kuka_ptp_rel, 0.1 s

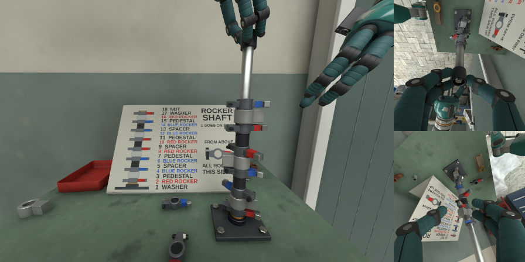R joints -22 117 56 118 134 -55 -117, 424 -205 279, 12 56 -82, -89 42 16, 43, tips 0 -30 145, 12 29 146, -12 30 146. L joints 153 48 -98 92 -41 62 68, 447 -91 385, -2 -44 -90, 100 -1 -2, 18, tips 0 19 145, 12 -18 146, -12 -15 146. Torso joints 384. Base. Head 0 11. Camera 188 0 263, 98 0 -19, 0 -100 0

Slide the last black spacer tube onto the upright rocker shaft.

R: GRIP(43.0)
L: PTP_REL {A1 -0.44, A2 0.01, A3 -0.28, A4 0.77, A5 -0.51, A6 -0.92, A7 0.21}
L: GRIP(3.4)
